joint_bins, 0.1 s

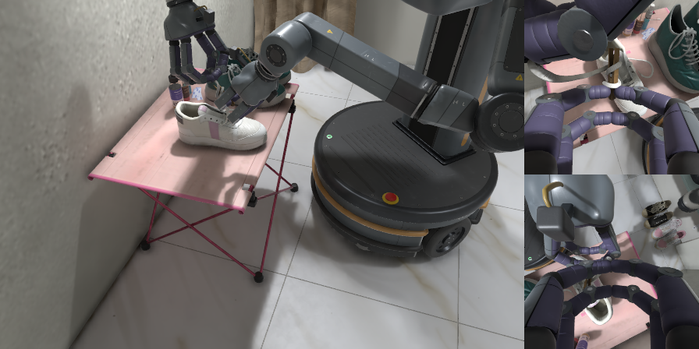R joints 48 33 -46 101 78 -96 29, 631 -56 664, -9 40 -91, 92 39 8, 0, tips 22 -7 157, 22 7 158, -22 7 158, -22 -7 158. L joints 26 34 -51 119 46 -69 85, 574 -46 577, 25 -53 -81, -91 -42 0, 4, tips 22 12 156, 22 -11 157, -22 -6 155, -22 6 154. Torso joints 365. Camera 893 790 1196, -31 -66 -69, -90 44 -2

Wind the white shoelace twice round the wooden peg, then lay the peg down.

124 134 130 137 134 122 131 0 128 128 128 128 128 128 128 128 128 128 128 128 128 128 128 128 128 128 128 0 128 128 128 128 128 128 128 128 128 128 128 128 128
